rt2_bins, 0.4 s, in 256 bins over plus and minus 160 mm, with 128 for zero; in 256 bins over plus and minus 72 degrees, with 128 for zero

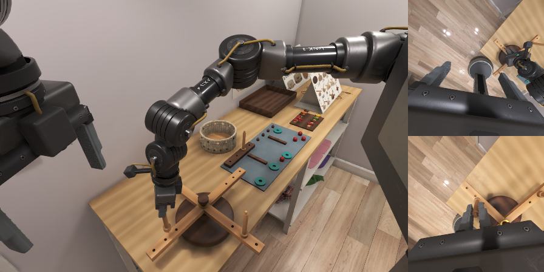R 615 23 1028, 19 10 -98, 48 -88 0, 13. L 588 236 1352, 0 0 -100, 0 -100 0, 110. Camera 367 357 1552, 25 -78 -58, -96 -28 -5

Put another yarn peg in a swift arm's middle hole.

0 135 137 114 128 128 128 255 128 128 128 128 128 128 0
